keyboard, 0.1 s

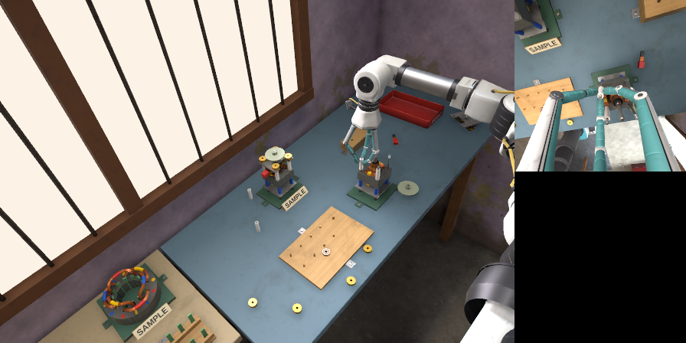R 215 847 909, -6 100 -2, 100 6 0, 12, tips 0 -11 200, 11 6 201, -11 6 201. Base. Camera 1004, -10 68 73, 99 15 0

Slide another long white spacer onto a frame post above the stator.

> a10 r9 s4 z4
